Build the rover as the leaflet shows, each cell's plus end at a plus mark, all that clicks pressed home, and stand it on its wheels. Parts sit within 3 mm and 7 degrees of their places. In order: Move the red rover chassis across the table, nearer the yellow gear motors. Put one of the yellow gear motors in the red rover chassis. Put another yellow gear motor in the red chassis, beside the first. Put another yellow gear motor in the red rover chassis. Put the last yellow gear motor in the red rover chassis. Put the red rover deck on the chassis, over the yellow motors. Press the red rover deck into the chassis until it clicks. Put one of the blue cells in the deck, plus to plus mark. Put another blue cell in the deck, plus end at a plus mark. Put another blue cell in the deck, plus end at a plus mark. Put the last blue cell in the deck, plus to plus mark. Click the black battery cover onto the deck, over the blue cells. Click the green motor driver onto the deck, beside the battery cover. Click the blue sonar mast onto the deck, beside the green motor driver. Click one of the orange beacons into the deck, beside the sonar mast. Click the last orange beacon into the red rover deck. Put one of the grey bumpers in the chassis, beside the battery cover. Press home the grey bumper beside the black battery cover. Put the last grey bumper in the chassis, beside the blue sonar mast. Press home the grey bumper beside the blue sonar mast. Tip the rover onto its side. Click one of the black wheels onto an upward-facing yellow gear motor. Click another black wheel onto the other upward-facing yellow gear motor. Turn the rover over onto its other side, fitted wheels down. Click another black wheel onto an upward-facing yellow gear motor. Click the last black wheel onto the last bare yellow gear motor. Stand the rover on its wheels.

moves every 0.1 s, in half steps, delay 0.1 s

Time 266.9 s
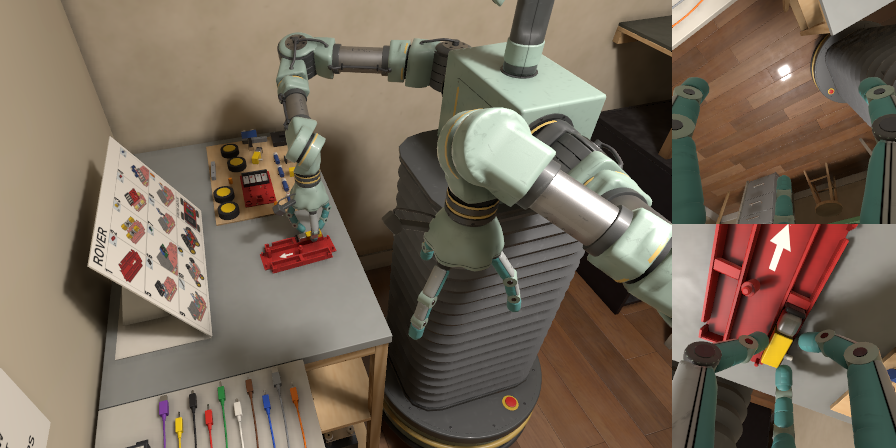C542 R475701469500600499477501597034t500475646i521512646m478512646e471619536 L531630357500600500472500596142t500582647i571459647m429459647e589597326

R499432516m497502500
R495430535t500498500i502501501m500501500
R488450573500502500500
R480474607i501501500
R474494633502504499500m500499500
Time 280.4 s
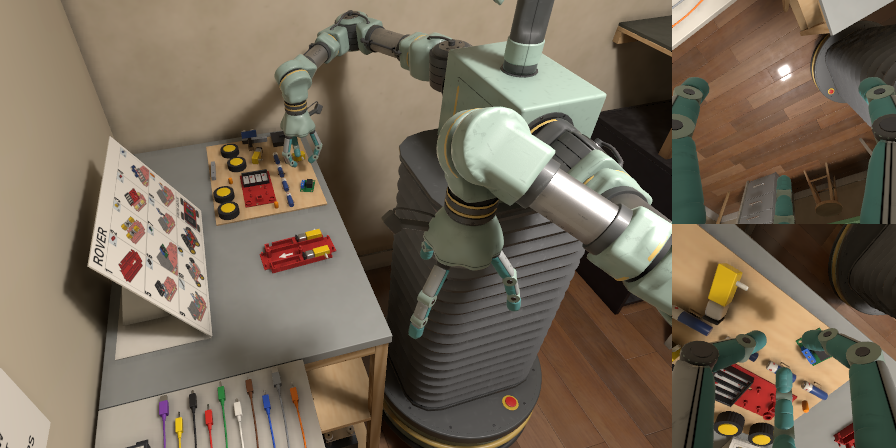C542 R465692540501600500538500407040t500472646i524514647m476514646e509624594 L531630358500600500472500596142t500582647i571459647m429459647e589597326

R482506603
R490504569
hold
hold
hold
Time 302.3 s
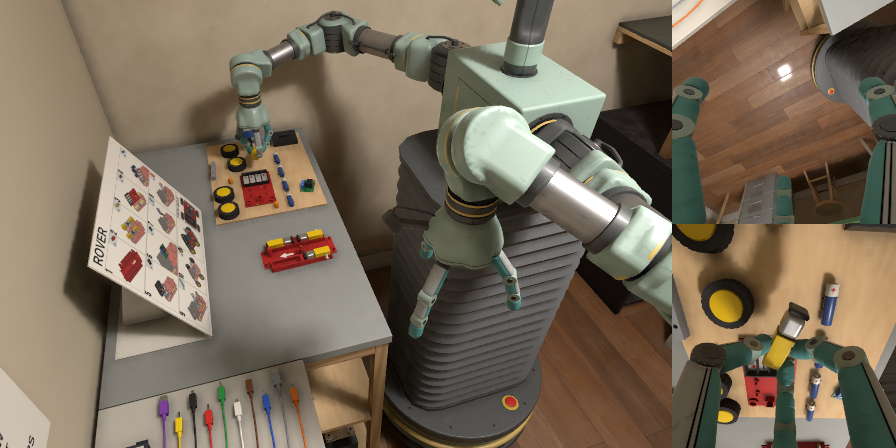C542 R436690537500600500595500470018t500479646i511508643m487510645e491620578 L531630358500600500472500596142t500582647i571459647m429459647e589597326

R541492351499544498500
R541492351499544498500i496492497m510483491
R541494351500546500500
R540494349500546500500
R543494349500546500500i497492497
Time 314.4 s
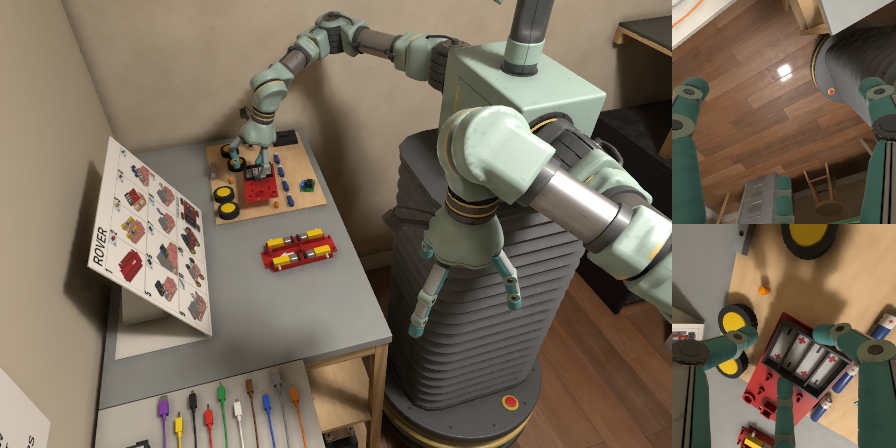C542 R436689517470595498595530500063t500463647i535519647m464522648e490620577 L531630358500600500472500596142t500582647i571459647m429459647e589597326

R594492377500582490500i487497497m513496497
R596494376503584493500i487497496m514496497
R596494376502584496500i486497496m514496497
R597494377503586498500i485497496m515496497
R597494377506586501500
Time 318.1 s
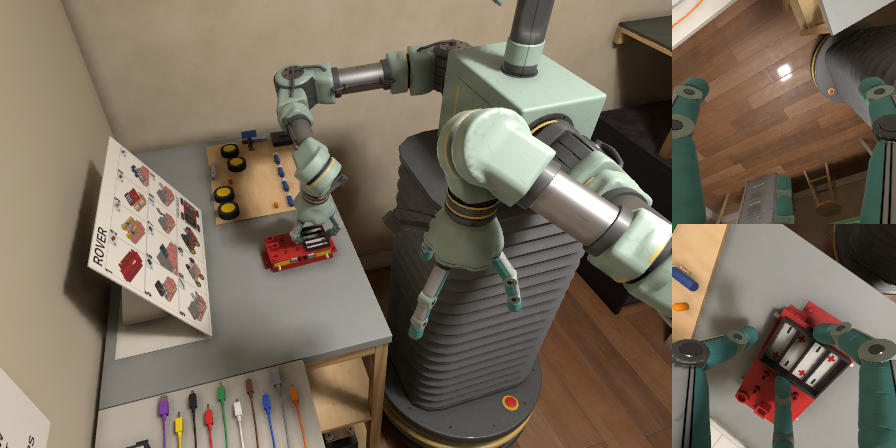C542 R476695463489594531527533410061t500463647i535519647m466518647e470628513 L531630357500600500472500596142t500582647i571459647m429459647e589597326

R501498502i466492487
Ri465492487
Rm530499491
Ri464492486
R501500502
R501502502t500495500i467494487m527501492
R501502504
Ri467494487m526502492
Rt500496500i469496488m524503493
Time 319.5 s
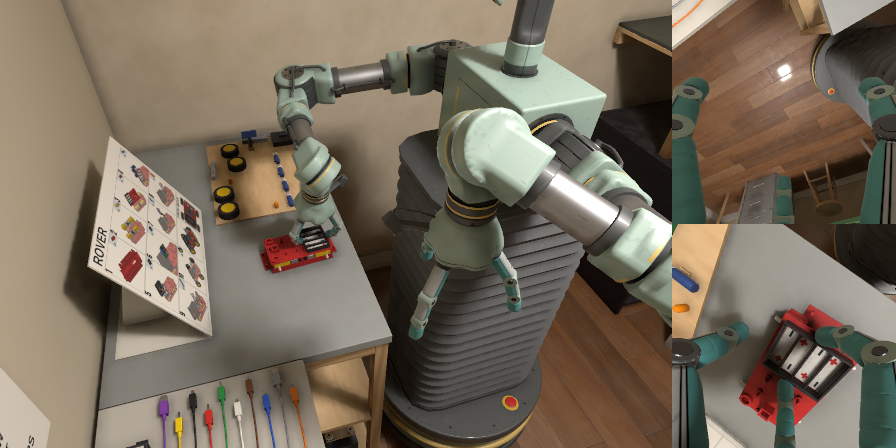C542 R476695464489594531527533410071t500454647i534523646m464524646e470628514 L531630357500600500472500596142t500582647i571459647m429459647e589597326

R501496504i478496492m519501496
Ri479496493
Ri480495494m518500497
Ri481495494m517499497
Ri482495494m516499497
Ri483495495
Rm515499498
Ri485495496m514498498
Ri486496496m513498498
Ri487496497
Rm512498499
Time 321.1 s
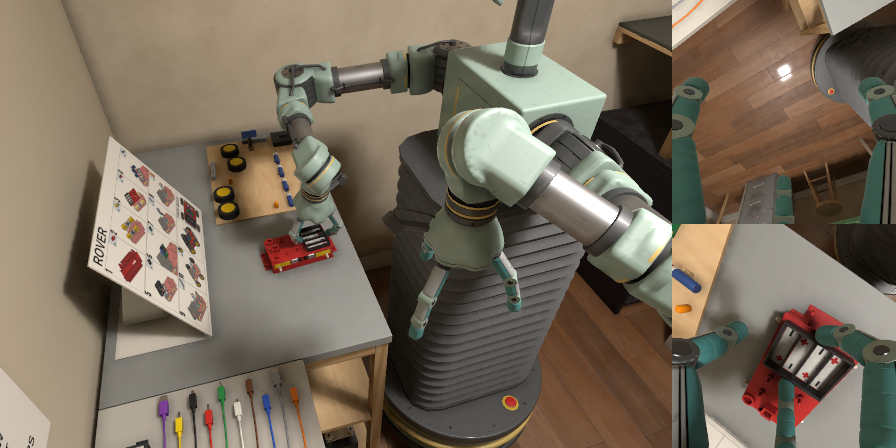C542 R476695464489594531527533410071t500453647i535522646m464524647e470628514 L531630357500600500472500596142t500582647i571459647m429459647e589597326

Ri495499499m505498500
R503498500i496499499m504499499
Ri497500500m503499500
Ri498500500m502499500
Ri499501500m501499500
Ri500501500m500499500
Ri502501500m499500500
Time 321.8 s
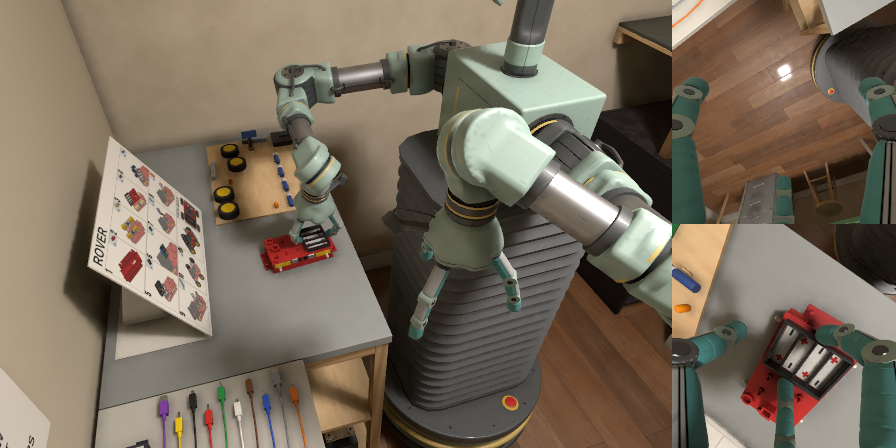C542 R476695464489594531527533410072t500453647i535522646m463523647e470628514 L531630357500600500472500596142t500582647i571459647m429459647e589597326

Ri503501500m499500500
Ri505501500m498500499
Rm497501499
R501494502i503501500m497501500
R498480501
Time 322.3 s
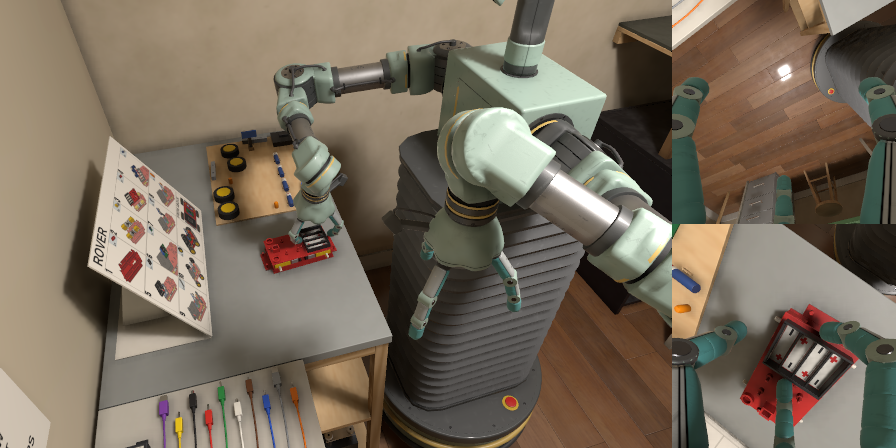C542 R476695464489594531527533410077t500453647i540523646m461523646e470628514 L531630357500600500472500596142t500582647i571459647m429459647e589597326

R496464498t500504499i496498500m504497500
R488464494492500499500t500512500i490494500m510494500
R479474488484500494500t500512500i490494500m510494500
R472488485480500492500t500512500i490494500m510494500
R468496483477500492500t500512500i490494500m510494500
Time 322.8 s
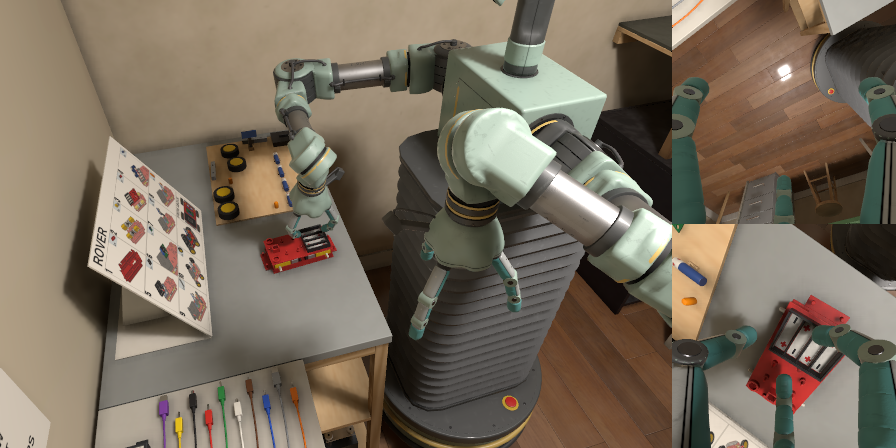C542 R474690462491596527528529408057t500464647i532519646m468518647e469626515 L532630357500600500472500596142t500582647i571459647m429459647e589597326

R467500482477500492500t500512500i490494500m510494500
R467502482477500492500t500512500i490494500m510494500
R467502482475500493500t500512500i490494500m510494500
R467504482475500493500t500505500i491495500m509495500
R467502482475500493500t500504500i495497500m505497500
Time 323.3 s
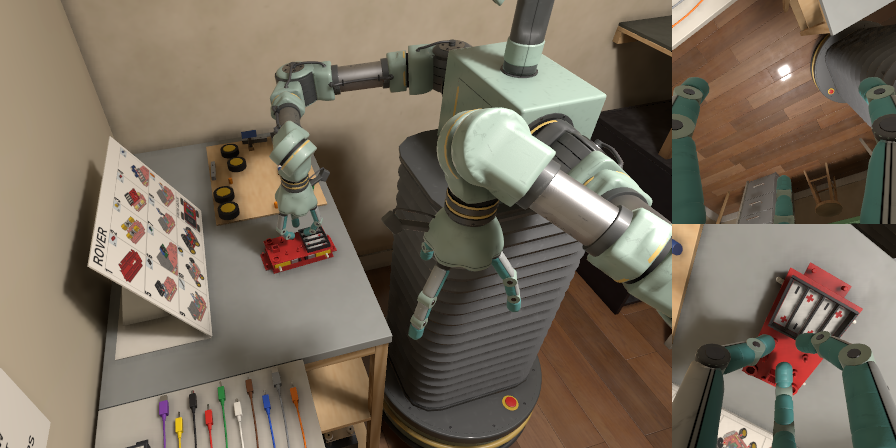C542 R467691457497599510529511405019t500483647i516509647m484509647e470631522 L531630357500600500472500596142t500582647i571459647m429459647e589597326

R468502483478500493500t500504498i497498498m504498498
R477500489484500494500t500511496i489494494m511494494
R488500494t500503499i495497498m505497498
Rt500505498i491495496m509495496
Rt500495502i505503503m495503503
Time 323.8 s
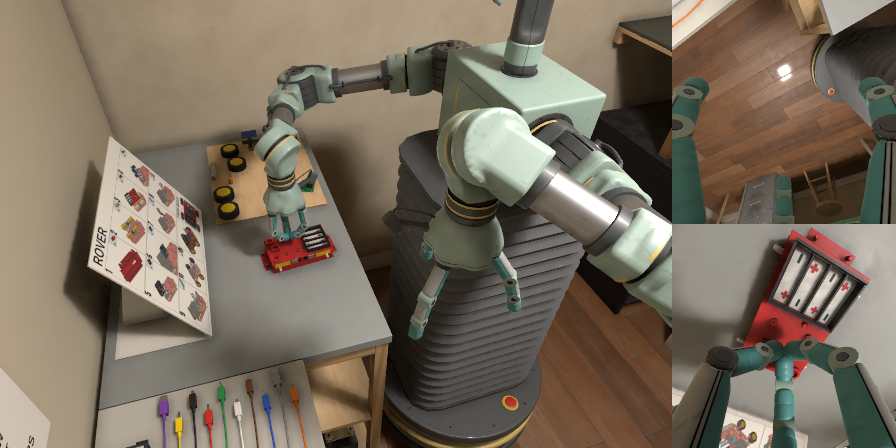C542 R462692455500600500529500404001t500491644i507504643m493504643e470634525 L531630357500600500472500596142t500582647i571459647m429459647e589597326

Rt500495502
R502500503i505503503
R502514503
R502530503
R502536503
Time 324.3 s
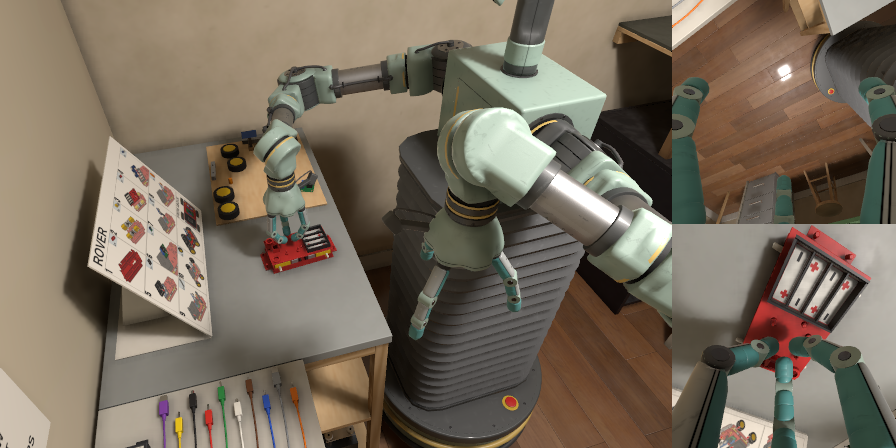C542 R462693455500600500529500404012t500486646i512507646m488507646e470634525 L531630357500600500472500596142t500582647i571459647m429459647e589597326

R501534502
R501522502
hold
hold
hold
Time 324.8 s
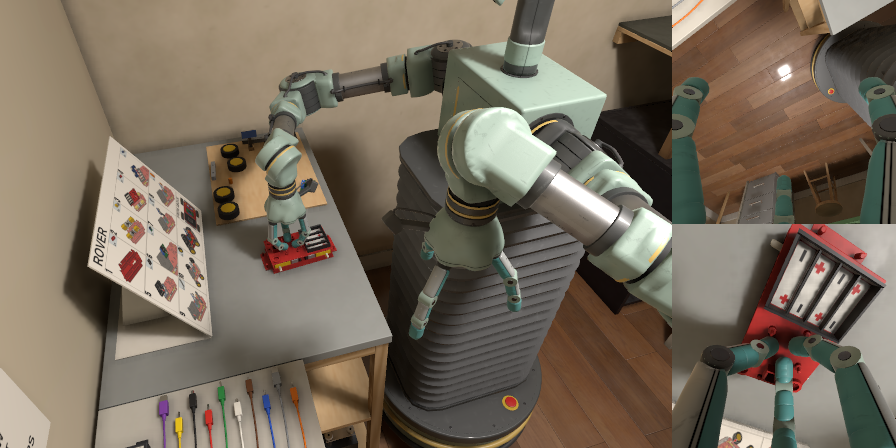C542 R462698454500600500529500404012t500486646i512507646m488507646e471638524 L532630357500600500472500596142t500582647i571459647m429459647e589597326

hold
R502512503
R502518503t500500501
R502526503i501501501
R502532503
R502532503
R502530503t500499501m499500501
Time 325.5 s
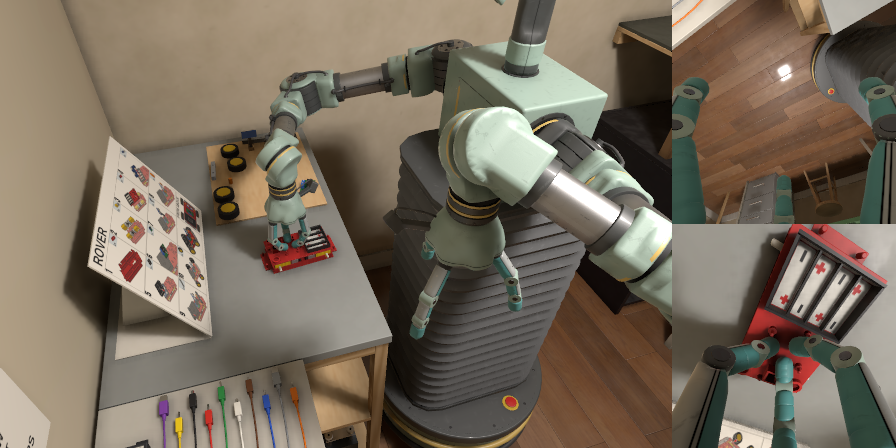C542 R462698455500600500529500404012t500486646i512507646m488507646e471638524 L532630358500600500472500596142t500582647i571459647m429459647e589597326

R502518503
R502504503
R502502503
Rt500498501
Rt500498501
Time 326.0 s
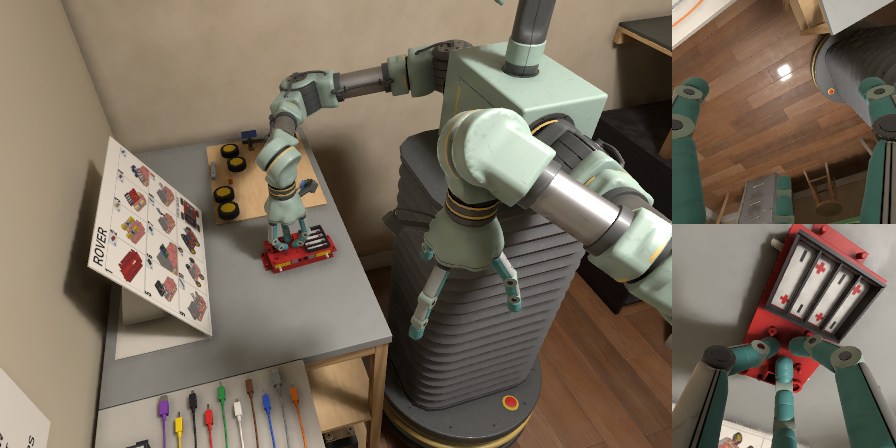C542 R462698454500600500529500404012t500486646i512507646m488507646e471638524 L531631357500600500472500596142t500582647i571459647m429459647e588597326

hold
Rm498500501
hold
R502498503i502501501
R502478503
R499454506500502500500t500494501i505503501m494503501
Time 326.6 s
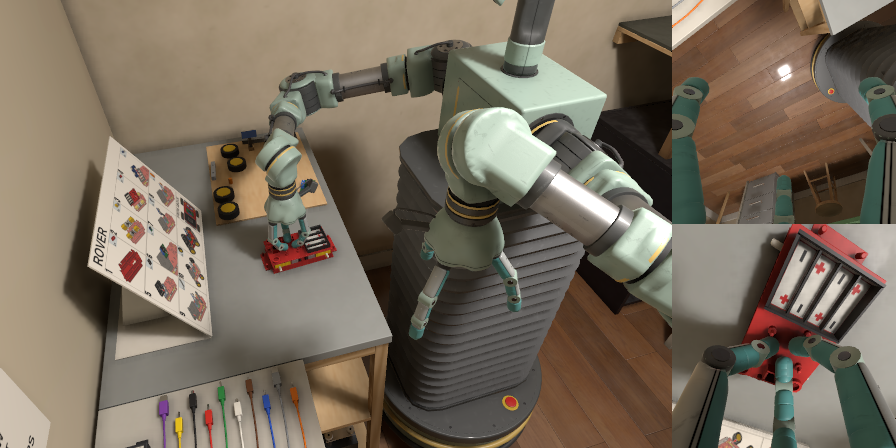C542 R462698454500600500529500404013t500486647i512507647m488507647e471638525 L531630357500600500472500596142t500582647i571459647m429459647e589597326

R497436520500508500500t500487500i511506500m488507500
R496434542502518499500t500481499i517509499m483510499
R491454577502534496500t500482499i517510499m484510499
R487476610501548494500i511507500
R483496632503558493500
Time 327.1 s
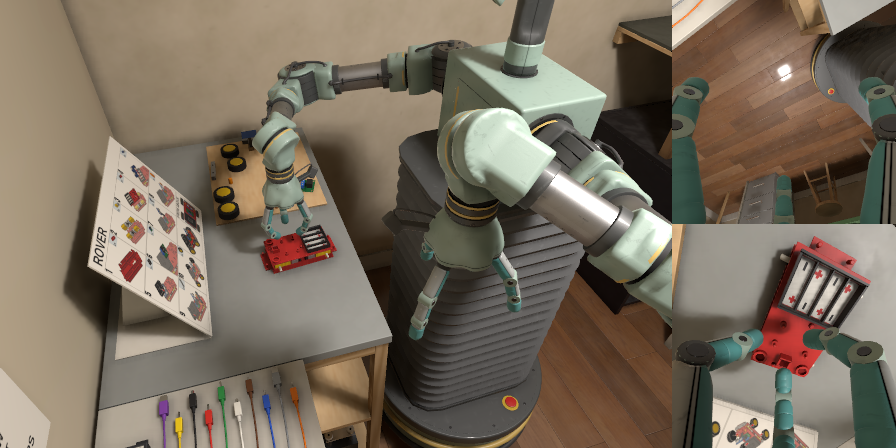C542 R461688461501600501518500402055t500464647i530517647m470517646e471632533 L532630357500600500472500596142t500582647i571459647m429459647e589597326

R483504642503564493500i502501500
R483506645505566494500
R483506645505566494500
R483506645505566494500
R483506645507566495500
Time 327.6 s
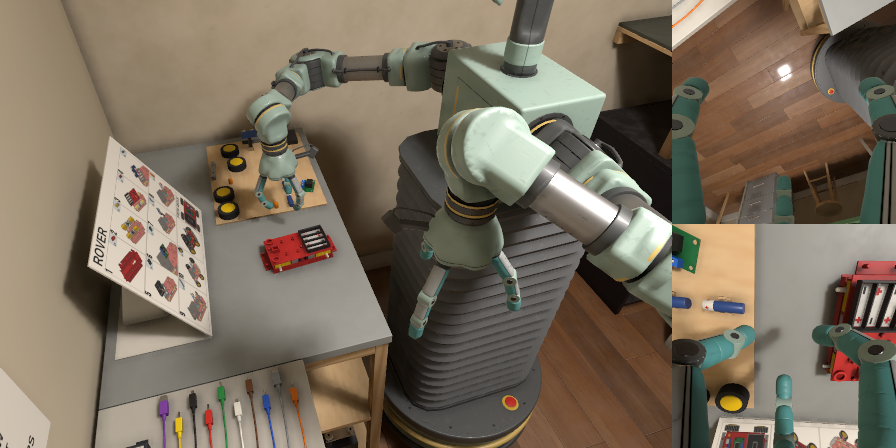C542 R458689489506600501475503403062t500461646i533519647m466519646e479634557 L531630357500600500472500596142t500582647i571459647m429459647e589597326

R483506645508566494500
R481506646508564494500
R481506646508564494500
R481506646509564496500
R483506645509566496500
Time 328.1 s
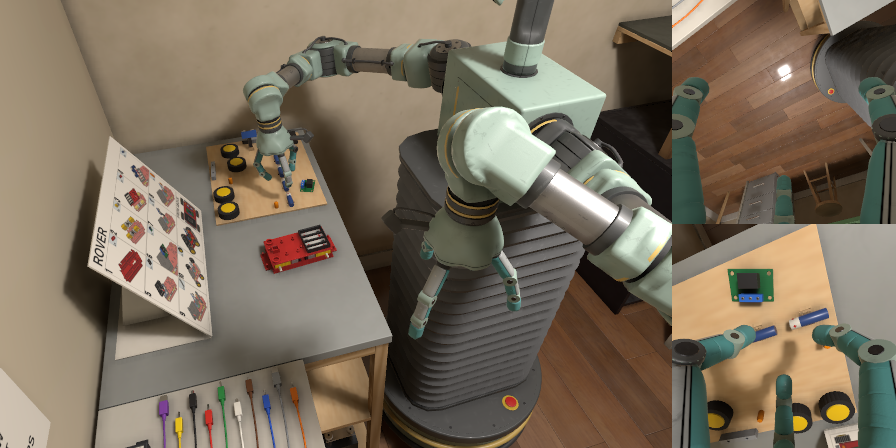C542 R454691517511599502436509423062t500461646i534519647m466519646e490633575 L531630358500600500472500596142t500582647i571459647m429459647e589597326

R483506645511566495500
R483504645512566496500
R485506641512562496500
R486508625510554497500
R489510601509544499500
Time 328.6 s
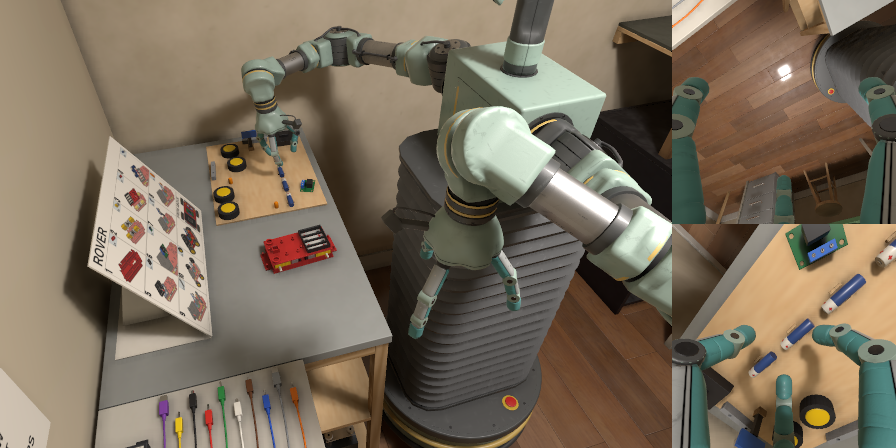C542 R451692546515599504410515459062t500461646i534519647m466519646e499632586 L531630358500600500472500596142t500582647i571459647m429459647e589597326

R494506563506530498500
hold
R501500512
hold
hold
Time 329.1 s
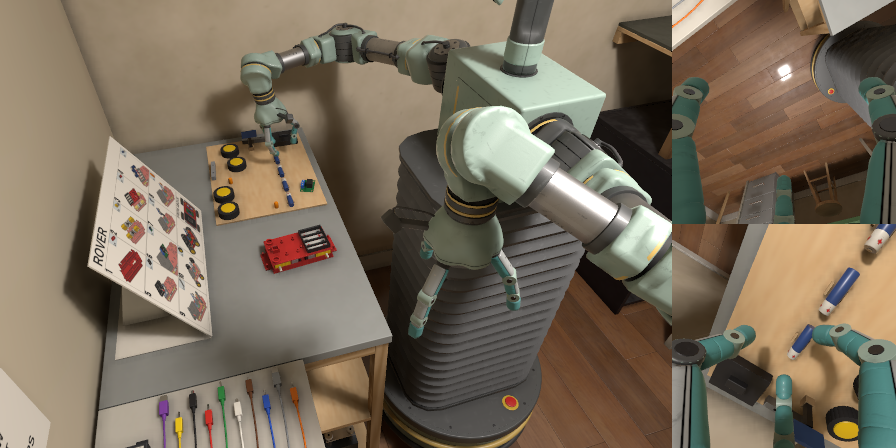C542 R449694556517598504405518475062t500461646i534519647m466519646e501631587 L531630358500600500472500596142t500582647i571459647m429459647e589597326

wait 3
R502496499
hold
hold
R502516496
R502534496500498500500
R502546496
R502542499
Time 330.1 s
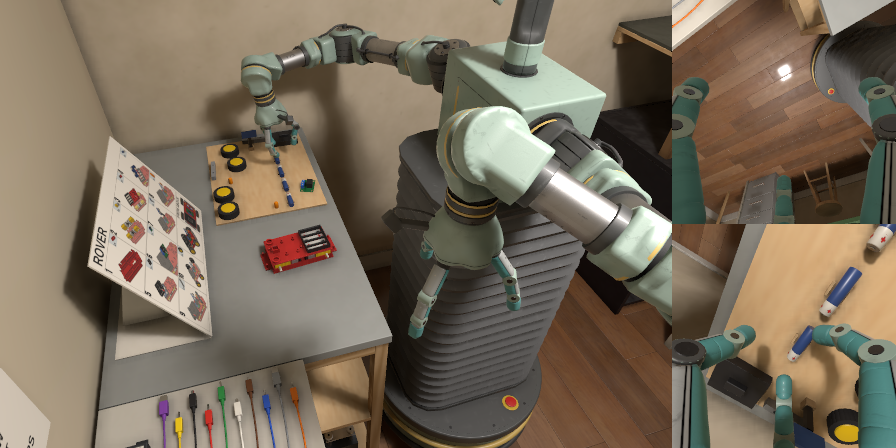C542 R449697556517598504405518475062t500461646i534519647m466519646e501633587 L531630358500600500472500596142t500582647i571459647m429459647e589597326

R502528499
R503514500
R503504500
Rt500504500i496498500m503498500
Rt500505500m504498500
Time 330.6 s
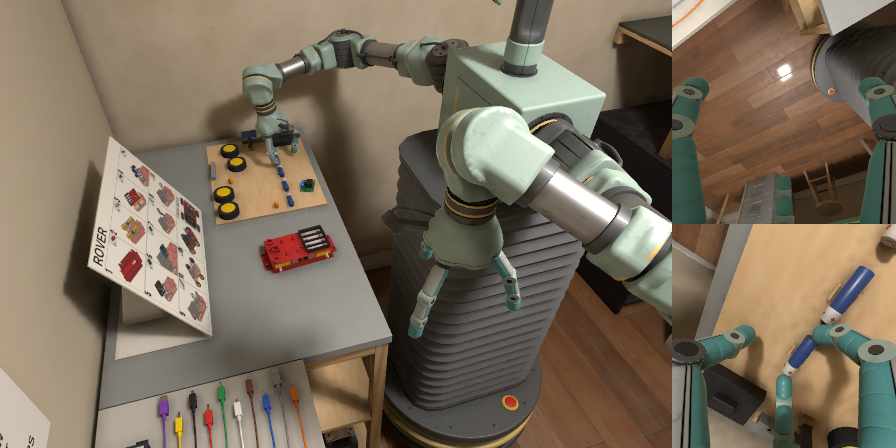C542 R449702556517598504405518474061t500461646i533519647m466519646e501635586 L531630358500600500472500596142t500582647i571459647m429459647e589597326

Rt500505500i496497500m504498500
Rt500501500i498499500m501499500
Rt500502499i494497498m505497499
Rt500502499
Rt500504499i493497498m507497498
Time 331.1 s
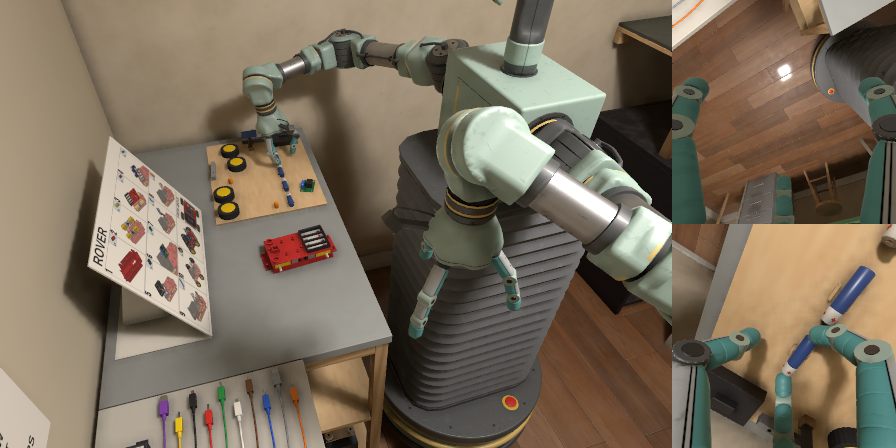C542 R449702556517598504405518474053t500467646i530516646m468517646e501635586 L531630358500600500472500596142t500582647i571459647m429459647e589597326

hold
Rm507498499
hold
hold
hold
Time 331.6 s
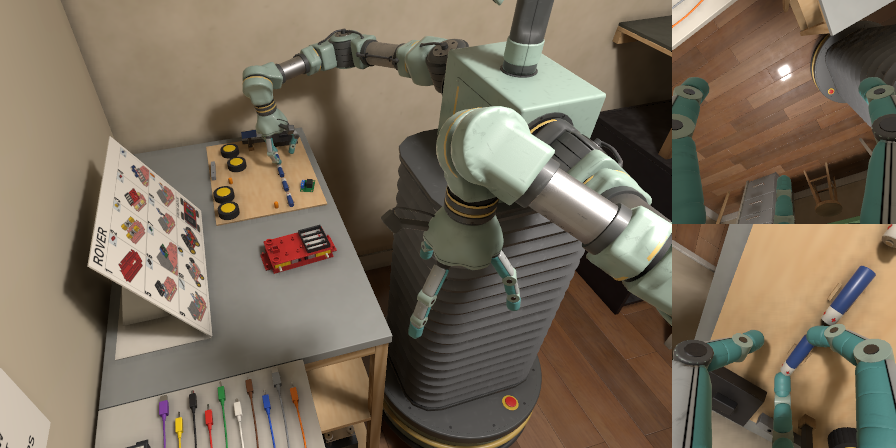C542 R449702556517598504405518474050t500470645i530515646m469516647e501635586 L531630358500600500472500596142t500582647i571459647m429459647e589597326

R503480500
R503462498
R507444483500490503500
R514438461498478504500
R523450425498458504500
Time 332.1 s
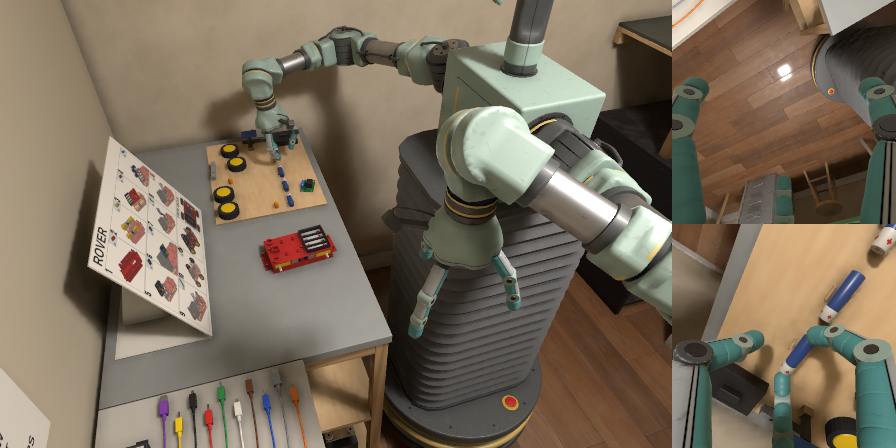C542 R450695554516599505406517470050t500470645i530515646m469516647e501632587 L531630358500600500472500596142t500582647i571459647m429459647e589597326

R532464394496442505500
R539478372496430505500
R542484362496426505500
R544486358498424504500
R544488358497422502500
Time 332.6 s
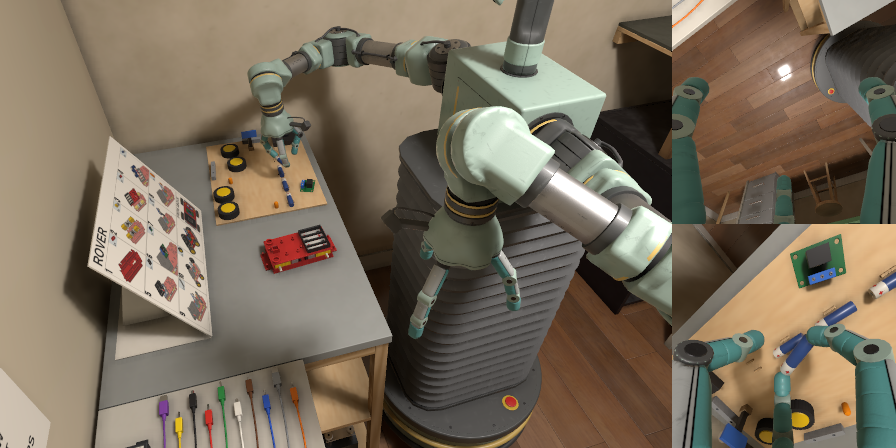C542 R455691533510599508424513436050t500470645i530515646m469516647e496632583 L531630358500600500472500596142t500582647i571459647m429459647e589597326

R545488360498422501500
R545488360500422503500
R545488360501422502500
R544488358501422502500
R544488358503422500500
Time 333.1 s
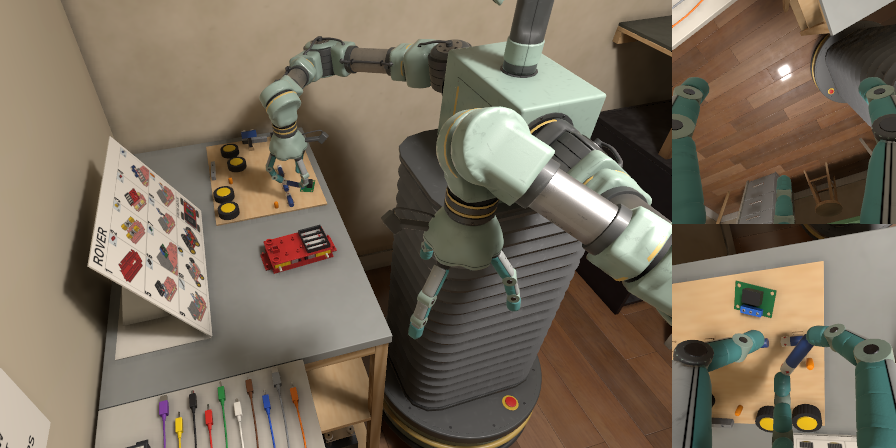C542 R463689505503599512467512406050t500470645i530515646m469516647e484633567 L531630358500600500472500596142t500582647i571459647m429459647e589597326

R544488358504422499500
R544488361506422501500
R543490367507424500500
R535506390506438501500
R527522420504454499500
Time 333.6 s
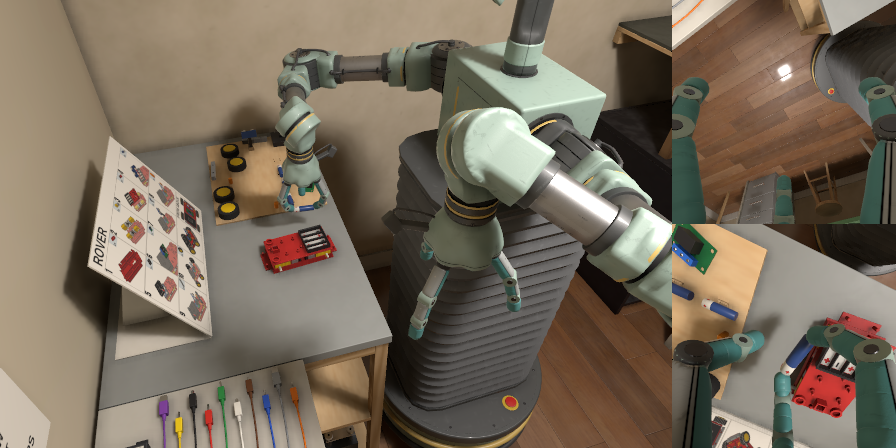C542 R471687477496599516519516403050t500470645i530515646m469516647e472630541 L531630357500600500472500596142t500582647i571459647m429459647e589597326

R516526454502474499500
hold
hold
hold
hold
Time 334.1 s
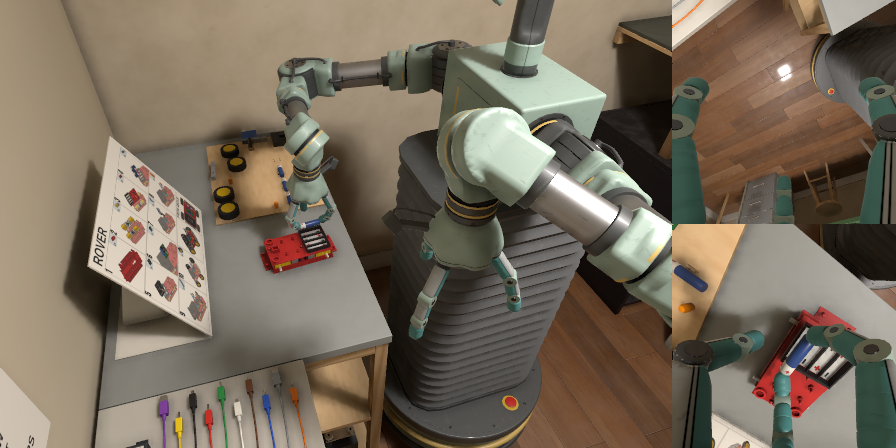C542 R473691469494599516534517407050t500470645i530515646m469516647e470631530 L531630358500600500472500596142t500582647i571459647m429459647e589597326

hold
hold
hold
R501498504
hold
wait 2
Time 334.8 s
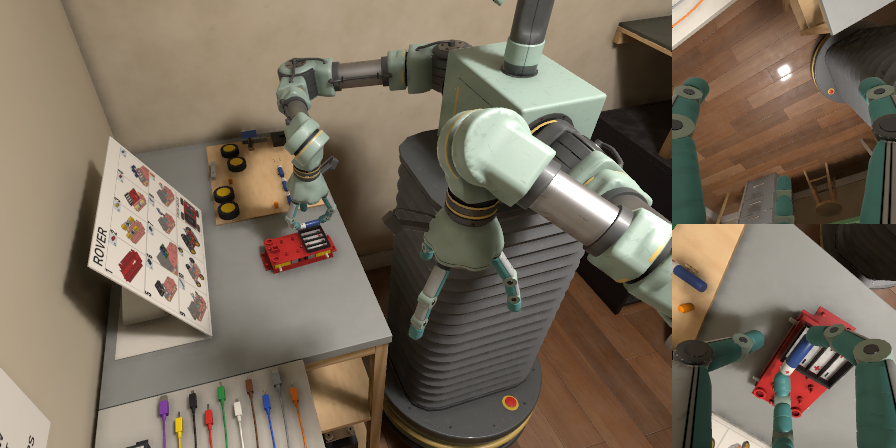C542 R473691469494599516534517407050t500470645i530515646m469516647e470631530 L531630357500600500472500596142t500582647i571459647m429459647e589597326

R504504502500498503500
R504510499
hold
R504506499
R503506500498500501500
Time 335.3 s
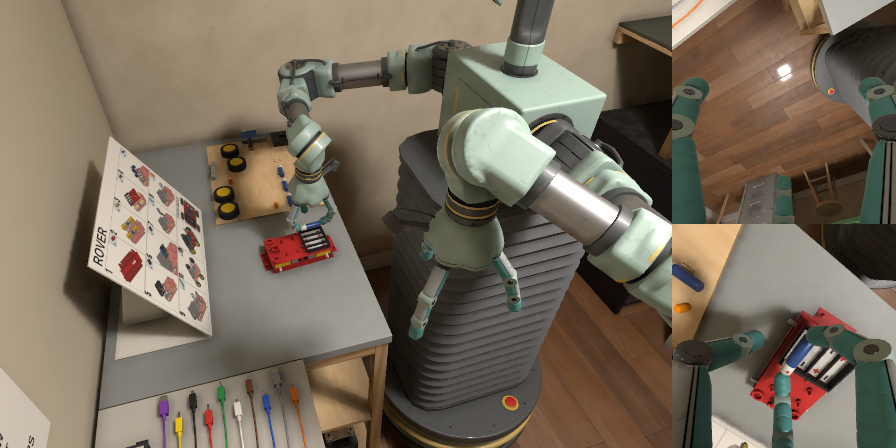C542 R474692469493598516534517408050t500470645i530515646m469516647e471632529 L531630357500600500472500596142t500582647i571459647m429459647e589597326

R501512502
hold
hold
hold
hold
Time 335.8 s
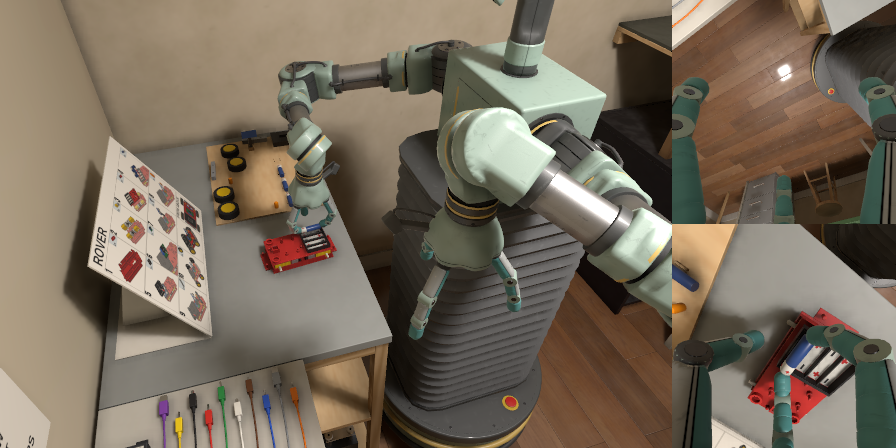C542 R474694469493599515534517408050t500470645i530515646m469516647e471633530 L531630357500600500472500596142t500582647i571459647m429459647e589597326

R502498503
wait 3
Rt500499500i494499499m506499498
R501498504t500496501i498501500m503501499
Rt500491501i503504500m498504500
R499496506i503504500
Rt500492500i506506500m494505500
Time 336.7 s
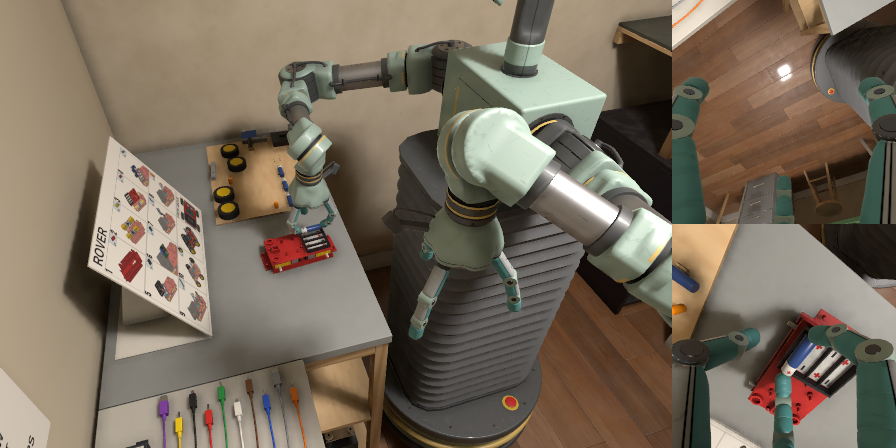C542 R474694469493599516534517408059t500463646i533518646m468519646e471633530 L531630357500600500472500596142t500582647i571459647m429459647e589597326

R500496507t500495500i505504500m495503500
Ri503502500
hold
R501498504
hold
hold
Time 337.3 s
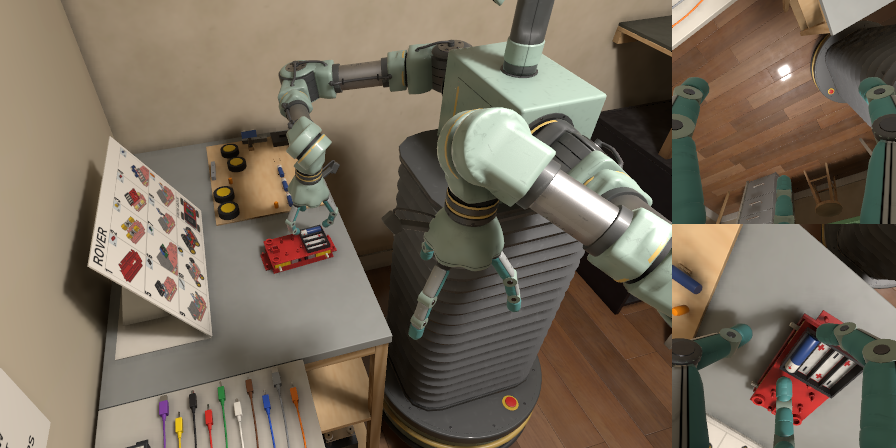C542 R473694470493599515534517408069t500458646i537522646m463522646e471633531 L531630357500600500472500596142t500582647i571459647m429459647e589597326

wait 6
R501474502
R500456507500496500500t500503500i497498500m503498500
R489452533499480496500t500509499i489493498m511493498
R475466565498462494500t500502500i498498500m502498500
R460484599497442490500t500510498i487493497m513493497
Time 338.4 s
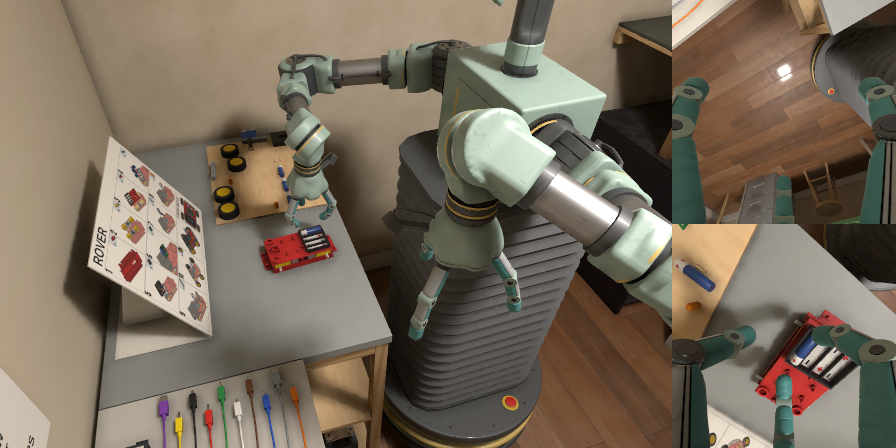C542 R472688473493599515542516411055t500464646i530518645m469517646e471628535 L531630357500600500472500596142t500582647i571459647m429459647e589597326

R451498621496430488500t500497501i503502501m497502501
R447506633495422486500
R447510636495418486500
R445510637496416488500
R445512637495416489500
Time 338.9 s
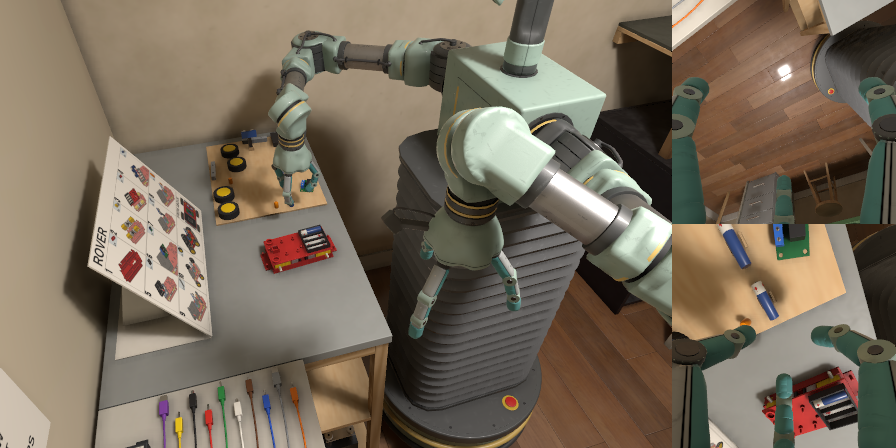C542 R462689498496600509581508443061t500461647i533519646m467519646e480624561 L531630358500600500472500596142t500582647i571459647m429459647e589597326

R445512637494416492500
R445512637494416492500
R445512637493416493500
R446510634493418493500
R453512617494428495500
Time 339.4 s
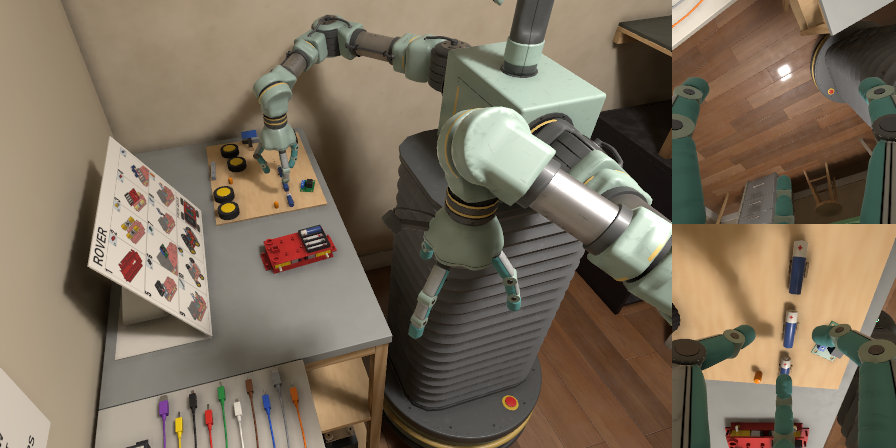C542 R451692524499600503600501495061t500461647i533519646m467519646e492621579 L531630358500600500472500596142t500582647i571459647m429459647e589597326

R462512595495440496500
R477510561497462500500
R489504533498478501500
hold
hold
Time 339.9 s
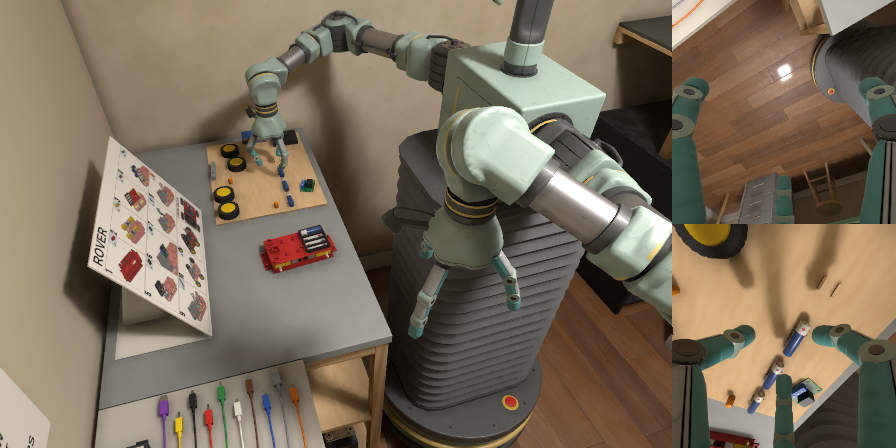C542 R446694537500600500598500522061t500461647i533519646m467519646e497621584 L531630358500600500472500596142t500582647i571459647m429459647e589597326

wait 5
R503498498
hold
hold
R502496499
hold
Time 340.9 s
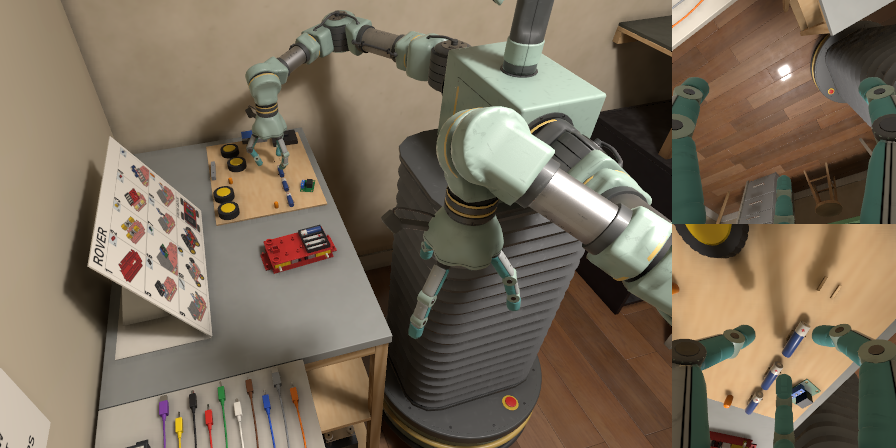C542 R446694537500600500597500522061t500461647i533519646m467519646e497621584 L531630358500600500472500596142t500582647i571459647m429459647e589597326

hold
R500518500500498500500
R500536500500496500500e491510491
R500548500e490512490
R501542502e489516488
R501528502500498500500e491510491
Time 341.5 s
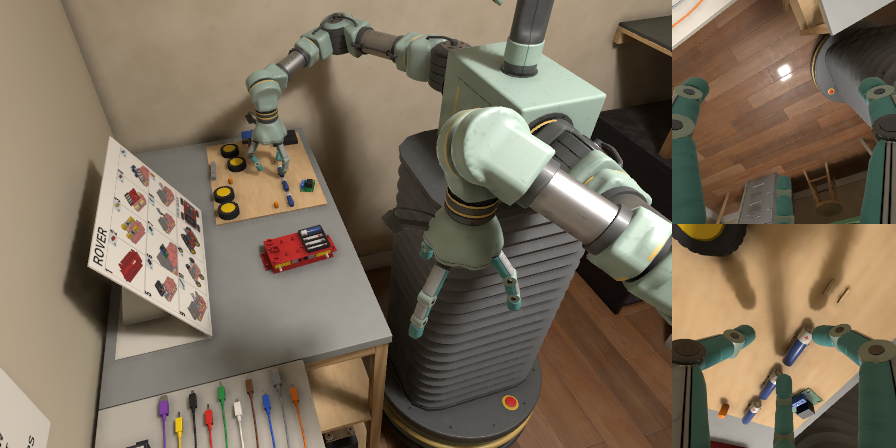C542 R446700536500600500597500524061t500461647i533519646m467519646e496623583 L531630358500600500472500596142t500582647i571459647m429459647e589597326

Re498508497
hold
Rt500504500i497498500m503498500
Rt500505500i496498500m504498500
Rt500505500i496498500m504498500
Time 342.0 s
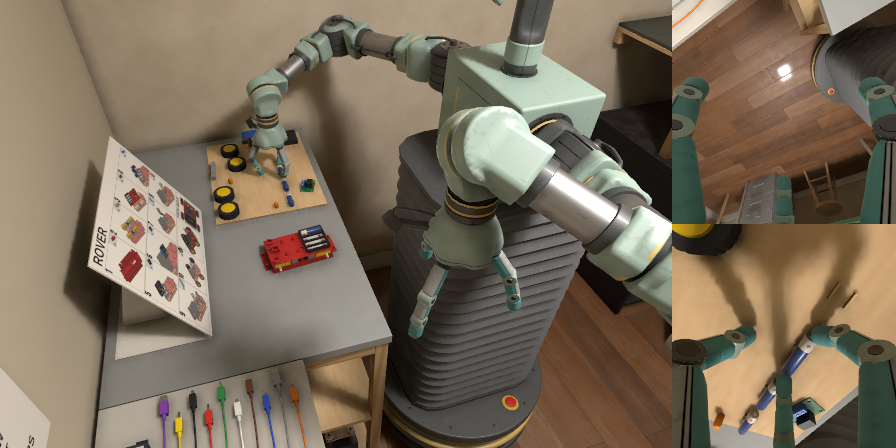C542 R446702537500600500597500525057t500464647i532518646m468518647e495624583 L531630358500600500472500596142t500582647i571459647m429459647e589597326

Rt500501500i498499500m502499500
Rt500503499i495497499m505497499
hold
Rt500504499i493496498m507496498
hold
